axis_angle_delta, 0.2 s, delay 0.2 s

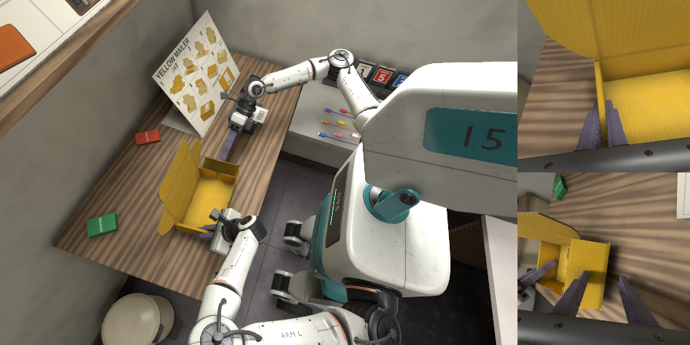R 505 -182 73, 18 65 -74, 2 -75 -66, 56. L 493 109 31, 65 3 -76, 4 -100 -1, 9. Base. Camera 318 277 874, 5 -47 -88, -96 -28 9

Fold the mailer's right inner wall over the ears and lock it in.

right position: 0.2 4.7 1.2; rotation: 0.03 -0.77 -0.64 5.9; gripper: 5.6
left position: -0.1 -0.1 -0.5; rotation: 0.39 0.84 -0.37 0.4; gripper: 0.7
base: 0.0 0.0 0.0
